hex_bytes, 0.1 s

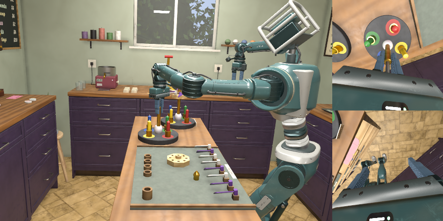R 454 228 1725, 0 100 0, 58 0 81, 110. L -21 342 1350, 1 100 -1, -59 0 -80, 18. Base. Camera 1368, 1 24 97, 100 -4 0

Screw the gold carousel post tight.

800800800800800800000800800800800800800E0C800800800
